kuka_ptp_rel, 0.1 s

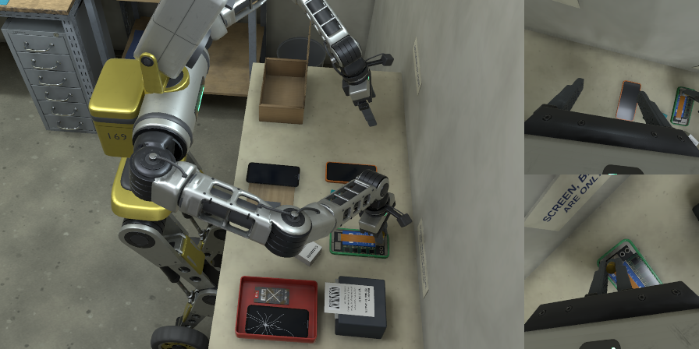R joints 80 19 -102 68 -108 66 -98, 573 -107 32, 26 -4 -97, -43 -90 -7, 15. L joints 109 44 -116 104 -103 62 -116, 530 200 185, 44 0 -90, 1 -100 0, 95. Torso joints 422. Base. Camera 334 -896 1286, -6 61 -79, 100 10 0

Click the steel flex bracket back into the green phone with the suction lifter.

R: PTP_REL {A1 -0.59, A2 2.90, A3 0.69, A4 3.25, A5 -0.96, A6 -3.28, A7 1.15}
R: GRIP(0.0)
L: PTP_REL {A1 0.03, A2 0.03, A3 0.00, A4 0.07, A5 -0.02, A6 0.02, A7 0.04}
